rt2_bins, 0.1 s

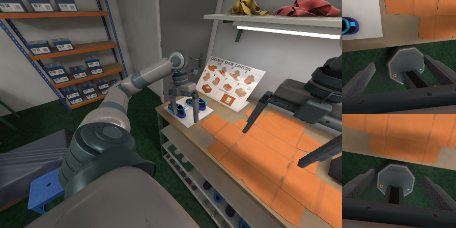R 442 18 281, 0 0 -100, 0 -100 0, 128. L 432 339 161, -4 -30 -95, 7 -95 29, 128. Base. Head 50 43. Camera 109 66 562, 47 56 -68, 76 -65 0

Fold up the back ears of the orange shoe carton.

0 128 128 128 128 128 128 0 130 120 130 130 129 126 0 128 128 128 128 128
